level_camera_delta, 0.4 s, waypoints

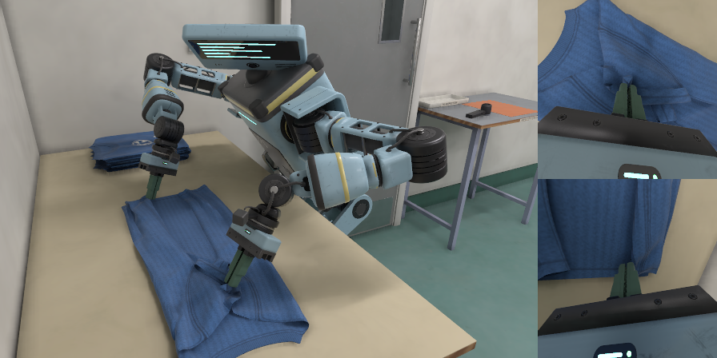R -363 542 1091, -28 89 -36, -56 -45 -69, 2. L -78 534 675, -45 81 -37, -64 -1 76, 4. Base. Camera 572, 0 41 91, 100 0 0

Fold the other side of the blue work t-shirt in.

R502501501500499501498 L503500502500500499502 B500500500
